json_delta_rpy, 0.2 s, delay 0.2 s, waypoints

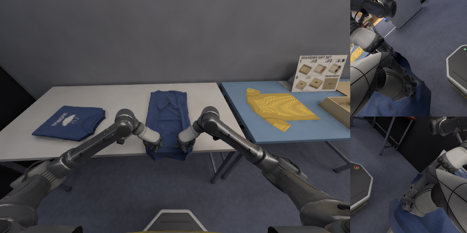R 458 -55 57, 0 -1 -100, -29 96 0, 0, tips 18 45 134, 26 55 136, 5 53 136, -11 51 131. L 454 112 58, 0 0 -100, 15 99 0, 0, tips 17 -44 135, 26 -56 136, 4 -53 135, -12 -51 131. Base. Head 0 46. Camera 135 1 647, 69 0 -72, 0 -100 0

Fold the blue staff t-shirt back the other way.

{"right": {"position": {"x": -1.6, "y": 13.8, "z": -11.6}, "rotation": {"roll": 0.5, "pitch": 0.0, "yaw": 4.2}, "thumb": {"thumb_x": 5.0, "thumb_y": 38.3, "thumb_z": -21.7}, "index": {"index_x": -6.6, "index_y": -23.6, "index_z": -11.9}, "middle": {"middle_x": 1.0, "middle_y": -13.5, "middle_z": -7.7}, "ring": {"ring_x": 0.0, "ring_y": 0.5, "ring_z": 0.0}}, "left": {"position": {"x": 1.1, "y": -13.6, "z": -12.6}, "rotation": {"roll": 0.0, "pitch": 0.0, "yaw": -3.9}, "thumb": {"thumb_x": 5.4, "thumb_y": -39.9, "thumb_z": -21.3}, "index": {"index_x": -7.5, "index_y": 24.4, "index_z": -12.4}, "middle": {"middle_x": 1.4, "middle_y": 9.3, "middle_z": -5.7}, "ring": {"ring_x": 0.0, "ring_y": -0.4, "ring_z": -0.1}}, "base": {"forward": -0.6, "left": 0.0, "turn_left": 0.0}, "head": {"pan": 0.7, "tilt": 0.1}}
